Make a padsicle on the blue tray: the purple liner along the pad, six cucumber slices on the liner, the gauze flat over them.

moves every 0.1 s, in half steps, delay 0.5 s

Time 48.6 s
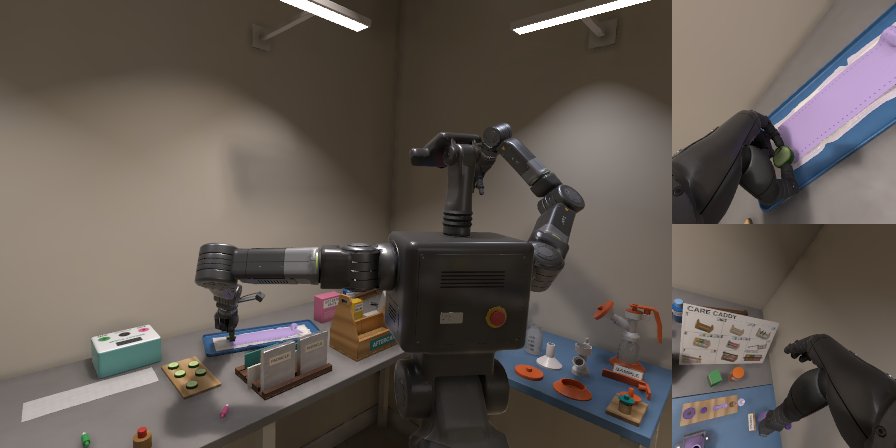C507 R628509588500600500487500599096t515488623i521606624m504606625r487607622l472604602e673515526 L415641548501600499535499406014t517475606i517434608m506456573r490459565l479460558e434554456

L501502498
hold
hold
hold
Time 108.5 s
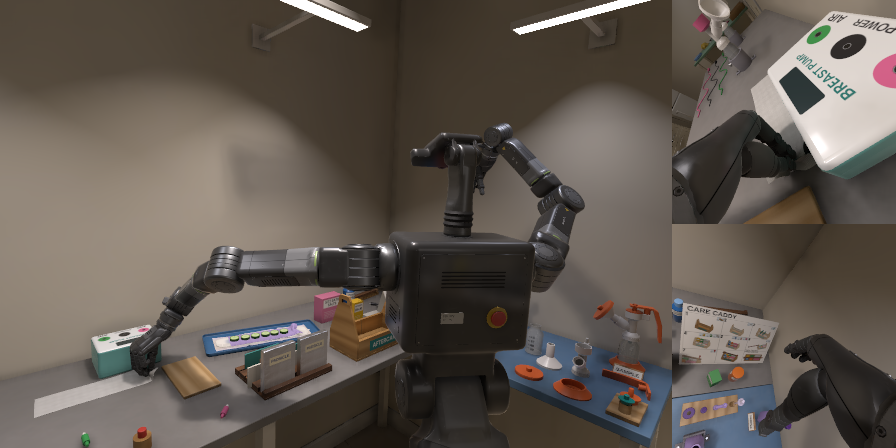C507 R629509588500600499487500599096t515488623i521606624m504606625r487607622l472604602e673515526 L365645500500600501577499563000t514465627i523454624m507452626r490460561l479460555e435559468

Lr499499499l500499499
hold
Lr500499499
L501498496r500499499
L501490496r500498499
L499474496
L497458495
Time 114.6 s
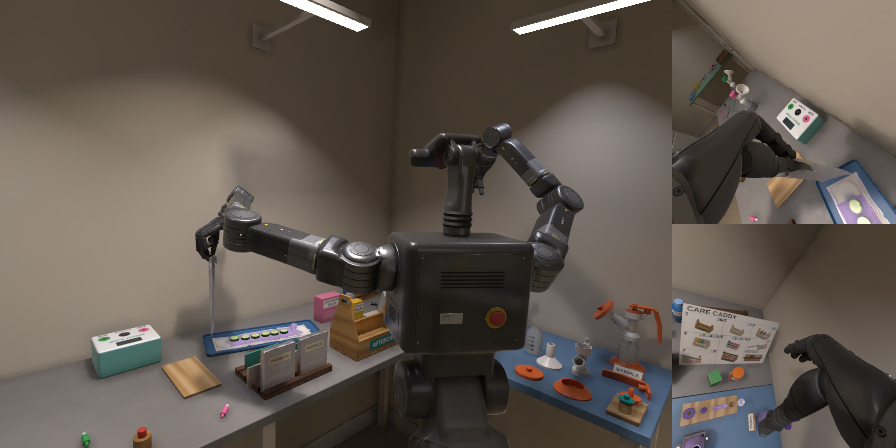C507 R628509588500600499487501599096t515488623i521606624m504606625r487607622l472604602e673516527 L395569548501600500591500542000t514465627i523454624m507452626r490457556l478458551e441536484

hold
hold
hold
hold
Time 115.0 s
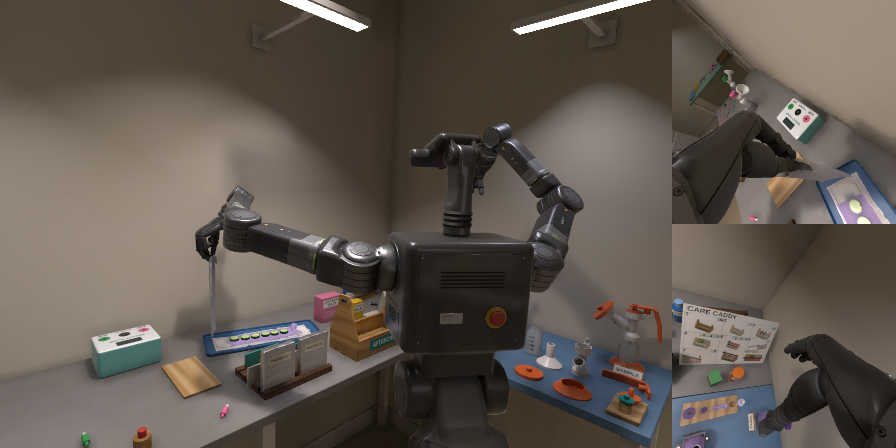C507 R628509588500600499487501599096t515488623i521606624m504606625r487607622l472604602e673516527 L395569548501600500591500542000t514465627i523454624m507452626r490457556l478458551e441536483

hold
hold
hold
hold
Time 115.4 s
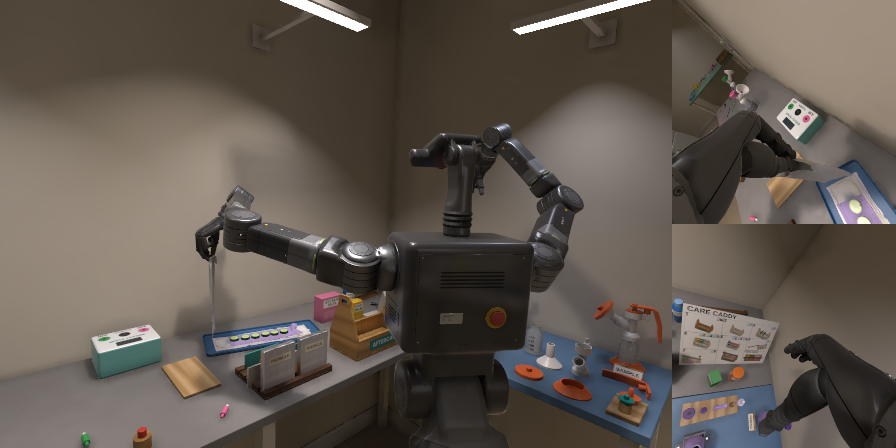C507 R628509588500600499487501599096t515488623i521606624m504606625r487607622l472604602e673516527 L395569548501600500591500542000t514465627i523454624m507452626r490457556l478458551e441536484

hold
L508506500502496501500
L516518503502490499500
L527536508501482498500
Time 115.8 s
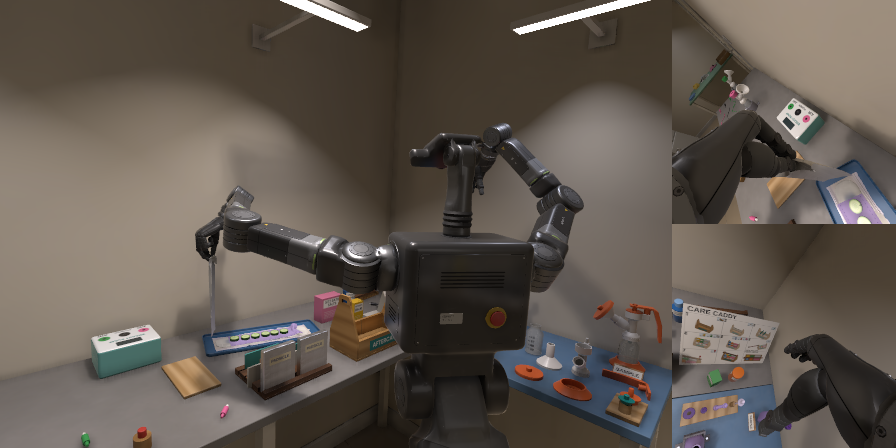C507 R628509588500600499487501599096t515488623i521606624m504606625r487607622l472604602e673516527 L395569548501600500591500542000t514465627i523454624m507452626r490457556l478458551e441536483

L539550516501476496500
L552556522504480495500
L563554526505486491500
L568548529507494492500
L572546530507500492500
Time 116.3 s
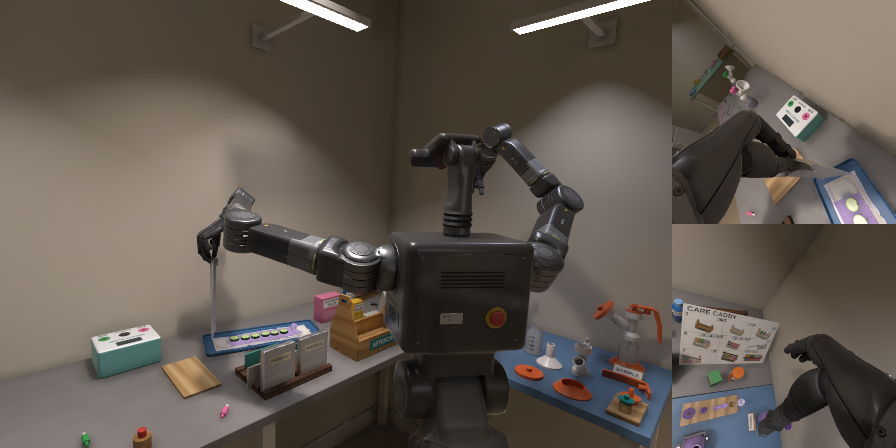C507 R628509588500600499487501599096t515488623i521606624m504606625r487607622l472604602e673516527 L398573549501600501588499548000t514465627i523454624m507452626r490457556l478458551e441537485

L572546530507504492500e504514514
L572548530505504491500e507510517
L570550530505506491500
L568550529505508491500
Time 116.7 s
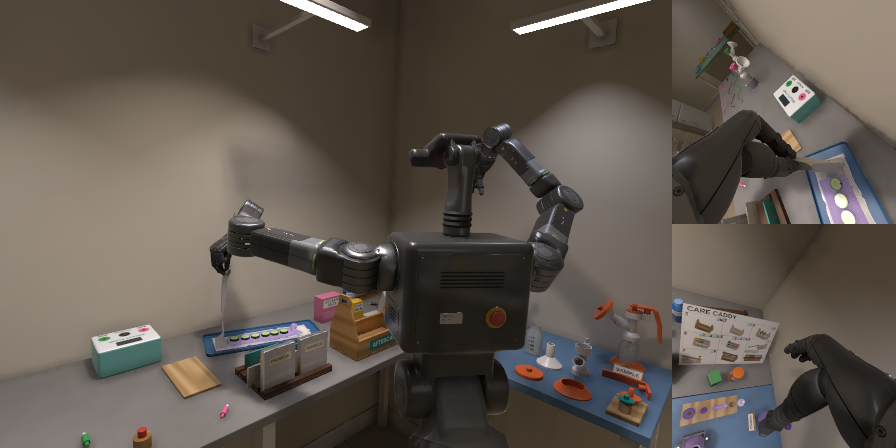C507 R628509588500600499487501599096t515488623i521606624m504606625r487607622l472604602e673516527 L409585554506600504582493557000t514465627i523454624m507452626r490457556l478458551e442542489

L567554529505508491500
L567554529504508493500
L565556528504508493500
L563558527504508493500
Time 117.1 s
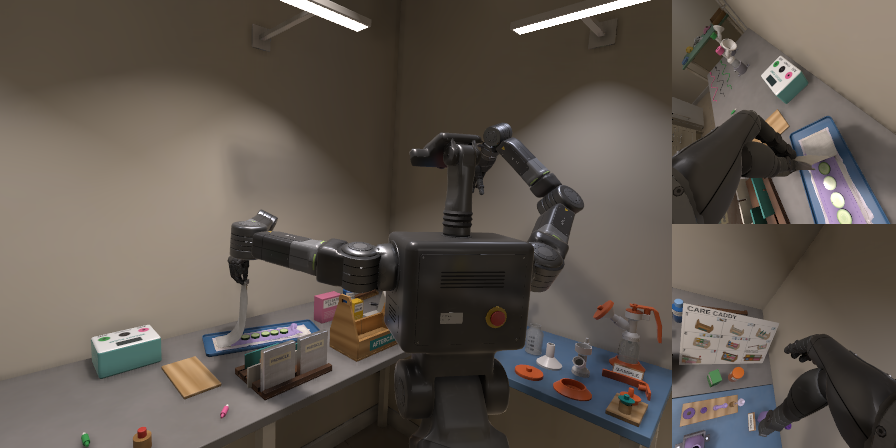C507 R628509588500600499487500599096t515488623i521606624m504606625r487607622l472604602e673516526 L424595561511599507583487554000t514465627i523453624m507452626r490457556l478458551e443544492

L561562525504508495500
L559562524504508495500e517520526
L559564524504506495500
L555566525504504495500
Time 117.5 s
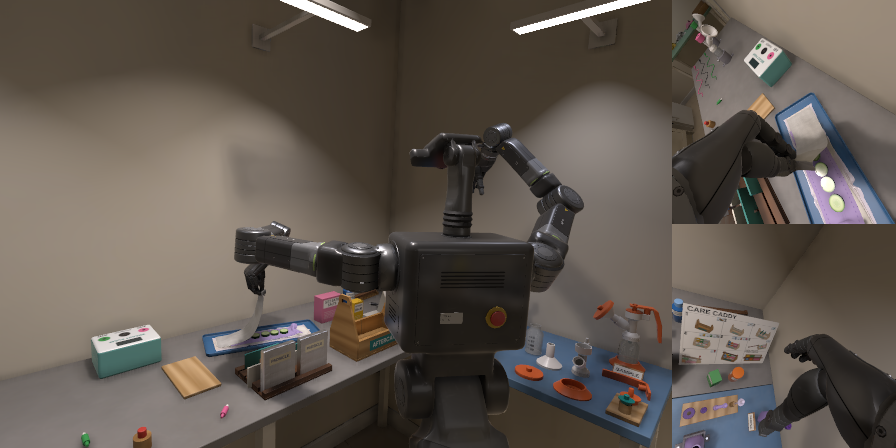C507 R628509588500600499487501599096t515488623i521606624m504606625r487607622l472604602e673516527 L437606567517598509585481549000t514465627i523453624m507452626r490457556l478458551e445549496

L552570522502504494500
L548568521503504497500
L543562517502504499500
L534548512
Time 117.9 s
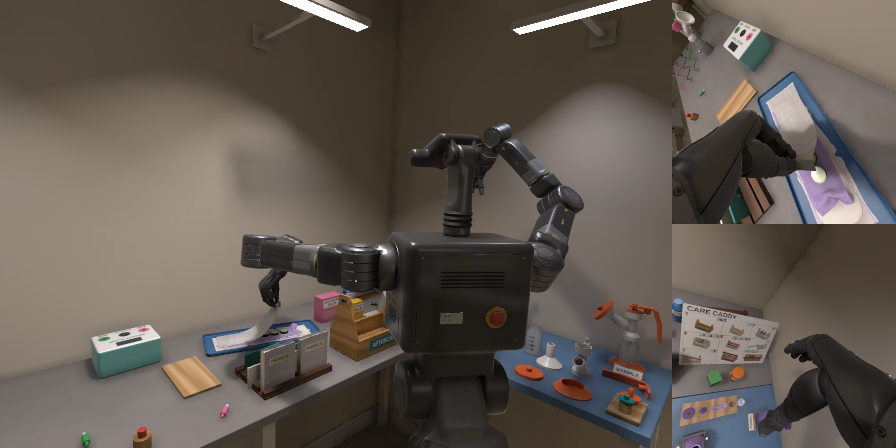C507 R628509588500600499487501599096t515488623i521606624m504606625r487607622l472604602e673516527 L449620573521597511587476544000t514465627i523453624m507452626r490457556l478458551e449554502

L524536509500502500500
L517524505
L510512503
hold
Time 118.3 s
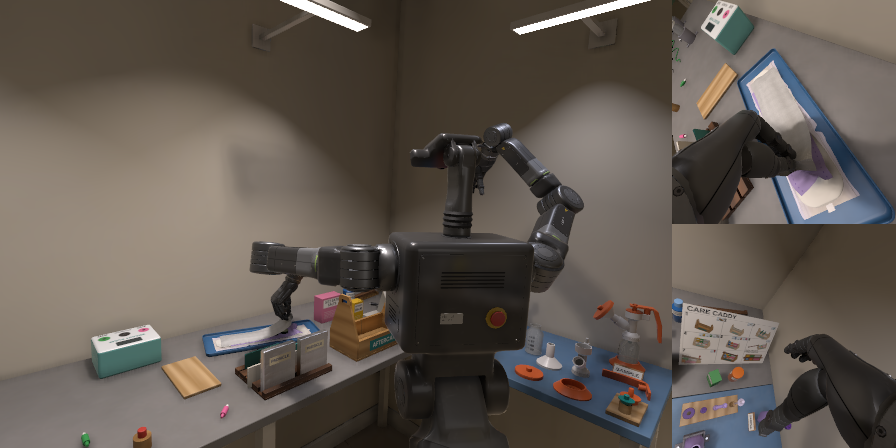C507 R629509588500600499487501599096t515488623i521606624m504606625r487607622l472604602e673516526 L458632577524597511587474542000t514465627i523453624m507452626r490457556l478458551e453559506

hold
hold
hold
hold
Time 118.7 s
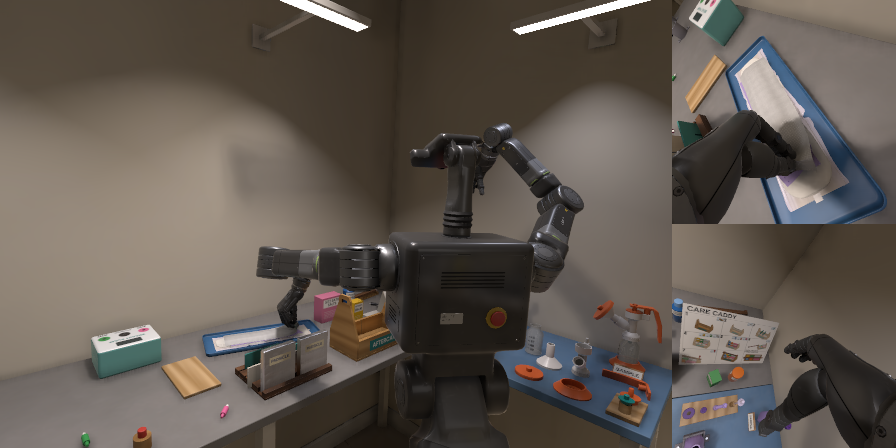C507 R629509588500600499487501599096t515488623i521606624m504606625r487607622l472604602e673516526 L463640579524597511588474540000t514465627i523453624m507452626r490457556l478458551e457564510

L499496498
L497496497
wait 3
Lt501483496i500501500m499503498r500500501
L501494498t501497499i502489502m500490500r500501502l501502502
L501486496t501513498i502477501m500475501r500501505l500501505
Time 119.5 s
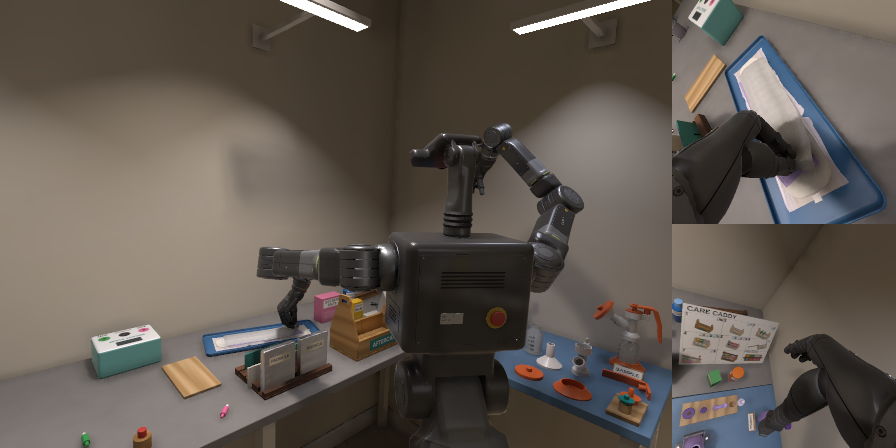C507 R629509588500600499487501599096t515488623i521606624m504606625r487607622l472604602e673516526 L463640579524596511588474541000t514465627i523453625m507452626r490457556l478458551e457564510

L501478496t501517498i501475500m500474499r500502505l500502505
L496462493t500520498i500482499m499482498e492478498
L491448489i499490500m499493499r500500502l500500502e485470487
L480436477t499505500i499496500r500500502l501500502e474466475
L469432463r500500502
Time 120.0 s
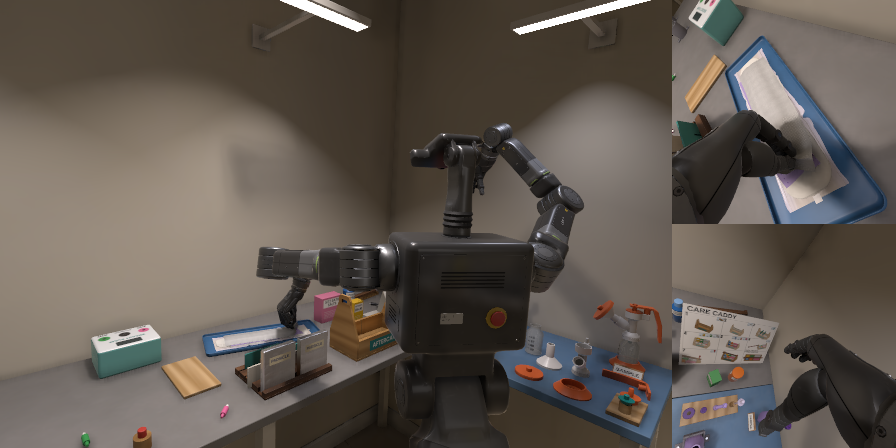C507 R629509588500600499487501599096t515488623i521606624m504606625r487607622l472604602e673516526 L463639579524597511588474540007t515464626i525443626m507441627r490458558l479460553e456564510

L463422455r500500502l501500502
L463416455501500498500r500500502
L466422460
L471434466r500501501
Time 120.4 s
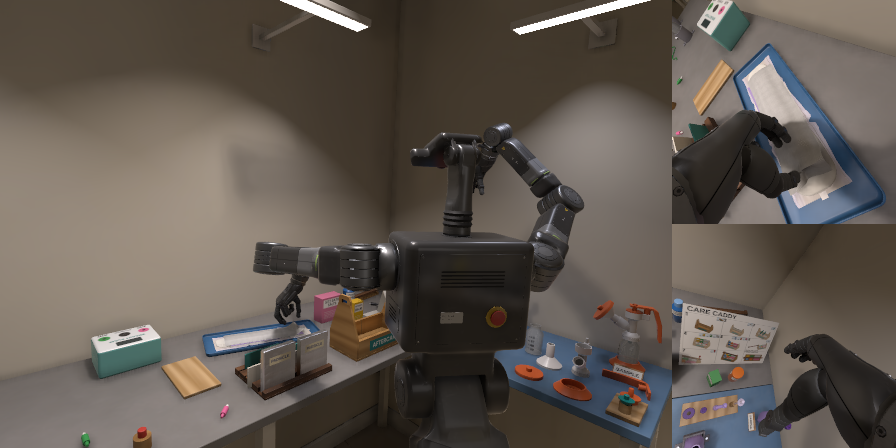C507 R629509588500600499487500599096t515488623i521606624m504606625r487607622l472604602e673515526 L461630577524596511588474540045t515483624i524424626m506423625r490459563l478461557e453558507

L480452475r500501501
L488468484
L496484493499500502500
hold
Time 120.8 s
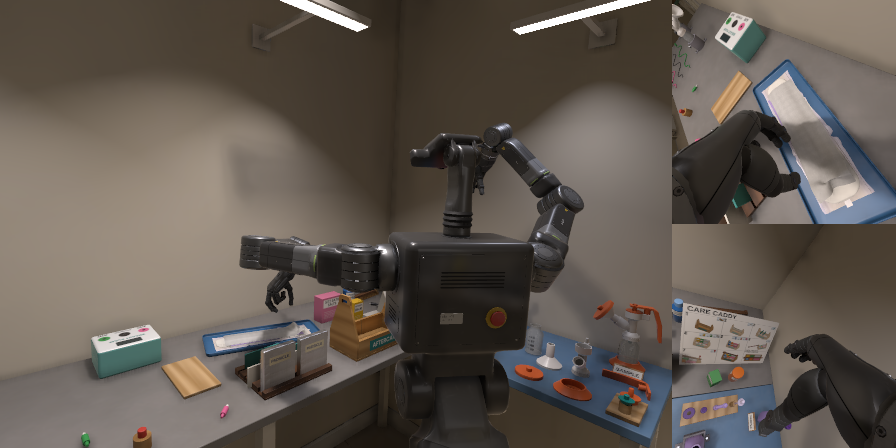C507 R628509588500600499487500599096t515488623i521606624m504606625r487607622l472604602e673516526 L453614568524596512587473540045t515483625i524423626m506423626r490459565l479461559e446552497

hold
hold
hold
hold
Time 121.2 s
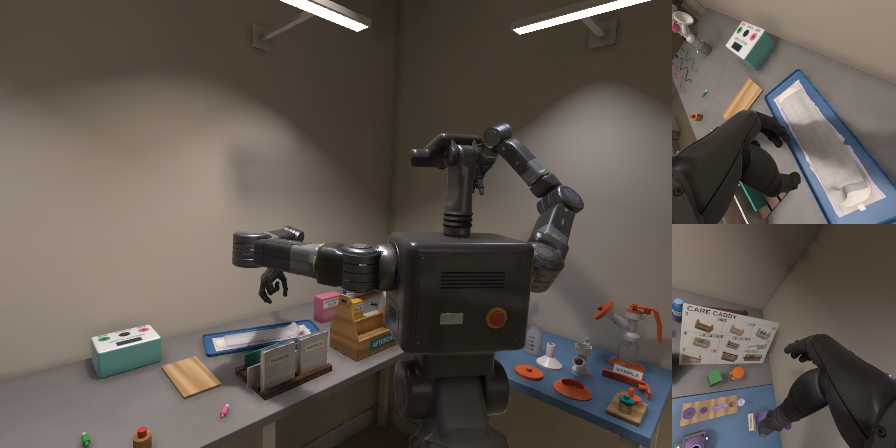C507 R628509588500600499487501599096t515488623i521606624m504606625r487607622l472604602e673516527 L450607565524596511587473540045t515483625i524423626m506423626r490460566l479461559e443550493

L502498499
hold
hold
hold
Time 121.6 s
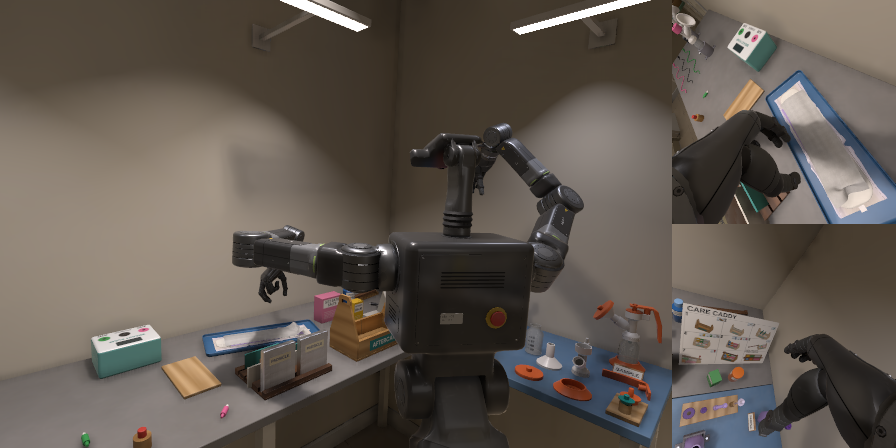C507 R628509588500600499487501599096t515488623i521606624m504606625r487607622l472604602e673516527 L450607565524597511588474541045t515483625i524423626m506423626r490460566l479461559e443550493

hold
hold
hold
hold
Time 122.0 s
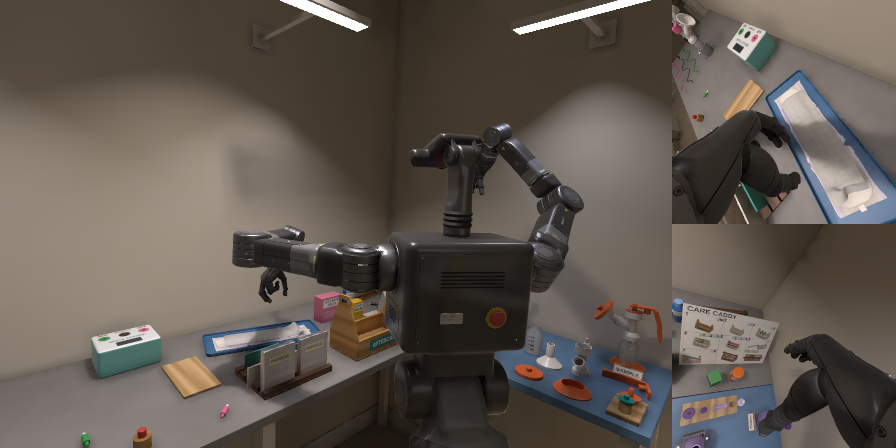C507 R628509588500600499487501599096t515488623i521606624m504606625r487607622l472604602e673516527 L450607565524597511588474541045t515483625i524423626m506423626r490460566l479461559e443550493

done
